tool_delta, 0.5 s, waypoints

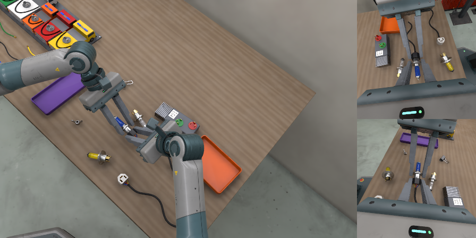R -47 919 429, -55 71 45, 64 0 77, 29. L -77 914 454, 44 82 -37, -64 0 -77, 33. Camera 973, 9 88 47, 99 -10 0

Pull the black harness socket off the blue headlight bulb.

R493499496498500503471 L499500500500500500490
